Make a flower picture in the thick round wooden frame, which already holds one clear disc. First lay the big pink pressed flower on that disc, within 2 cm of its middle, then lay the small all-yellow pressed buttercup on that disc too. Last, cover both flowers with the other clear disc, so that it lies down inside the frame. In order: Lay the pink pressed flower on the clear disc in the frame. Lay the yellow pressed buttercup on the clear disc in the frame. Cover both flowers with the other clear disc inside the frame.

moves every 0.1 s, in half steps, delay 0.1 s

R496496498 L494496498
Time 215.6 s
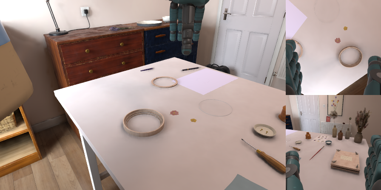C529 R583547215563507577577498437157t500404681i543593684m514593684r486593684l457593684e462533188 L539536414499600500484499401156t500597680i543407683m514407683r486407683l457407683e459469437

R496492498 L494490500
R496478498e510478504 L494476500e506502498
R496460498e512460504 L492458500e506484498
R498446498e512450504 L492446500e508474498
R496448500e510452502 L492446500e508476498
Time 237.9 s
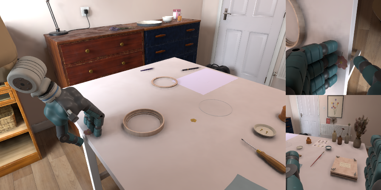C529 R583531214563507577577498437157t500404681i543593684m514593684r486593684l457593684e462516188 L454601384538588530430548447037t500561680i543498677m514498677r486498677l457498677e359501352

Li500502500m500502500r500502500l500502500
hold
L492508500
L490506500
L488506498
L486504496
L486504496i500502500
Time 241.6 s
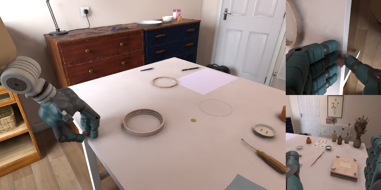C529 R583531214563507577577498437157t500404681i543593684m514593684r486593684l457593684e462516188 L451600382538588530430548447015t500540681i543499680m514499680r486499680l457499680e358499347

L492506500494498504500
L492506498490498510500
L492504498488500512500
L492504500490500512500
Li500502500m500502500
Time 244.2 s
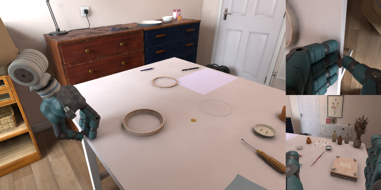C529 R583531214563507577577498437157t500404681i543593684m514593684r486593684l457593684e462516188 L451599381529593523426536443007t500532680i543499681m514499681r486499681l457499681e359501357

L498504504484500518500t500497500
L498502504484500520500t500496500
L496504502486500518500t500493499
L496504502490500510500t500492498
Lr500502499
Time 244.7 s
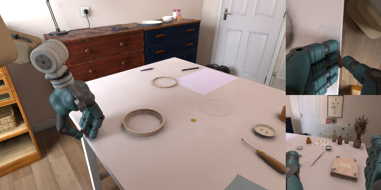C529 R583531215563507577577498437157t500404681i543593684m514593684r486593684l457593684e462516188 L451599382513599510422516440006t500532681i543500681m514500681r486500681l457500681e367503380

L494504500498498502500
L494504500t500500499
Lt500501500
Lt500497501
Lt500495500
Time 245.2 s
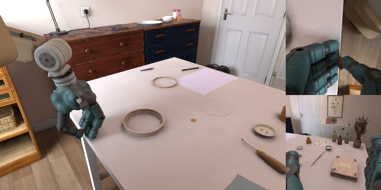C529 R583531215563507577577498437157t500404681i543593684m514593684r486593684l457593684e462516188 L451599382512599509422515439005t500532680i543500680m514500680r486500680l457500680e367503381

hold
hold
hold
hold
Lt500497500
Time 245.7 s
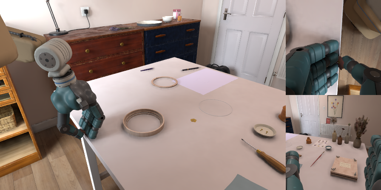C529 R583531215563507577577498437157t500404681i543593684m514593684r486593684l457593684e462516188 L451599382512599509422515439004t500530681i543500680m514500680r486500680l457500680e367503381

hold
hold
hold
L496502502498500502500
L496500502496500504500
L496500502496500504500
